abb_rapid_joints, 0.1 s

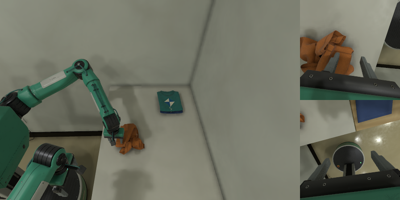R joints 114 35 -88 110 -67 98 -104, 488 -115 268, 0 0 -100, 0 -100 0, 110. L joints 108 34 -117 97 103 -73 -33, 610 176 65, 1 1 -100, -100 0 -1, 56. Torso joints 525. Base. Camera 799 -352 1018, 1 68 -73, 100 3 4
T_ROB_R: MoveAbsJ [113.8,35.5,-88.5,109.9,-66.5,97.6,-103.7], vmax, fine, tool0;
T_ROB_R: g_MoveTo 110.0;
T_ROB_L: MoveAbsJ [108.3,34.3,-116.9,97.2,102.7,-72.7,-32.5], vmax, fine, tool0;
T_ROB_L: g_MoveTo 56.0;
Set_torso [524.6];
Set_base [0.0,0.0,0.0];

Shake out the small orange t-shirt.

T_ROB_L: MoveAbsJ [107.7,34.2,-117.0,97.1,102.2,-72.3,-32.4], vmax, fine, tool0;
